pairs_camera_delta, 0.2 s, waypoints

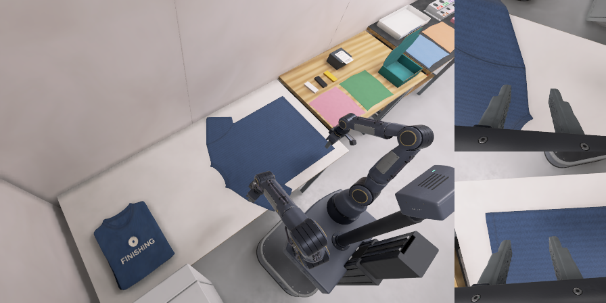R 588 -43 1450, -4 47 88, -80 52 -31, 45. L 132 217 1249, -10 44 89, -68 62 -38, 45. Base. Camera 1355, 4 -47 -88

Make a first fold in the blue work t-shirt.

R: position x=+14 y=+0 z=+20 rotation rx=-0.1 ry=-0.1 rz=+1.0 | L: position x=+36 y=+11 z=+31 rotation rx=-0.9 ry=+3.3 rz=+3.3
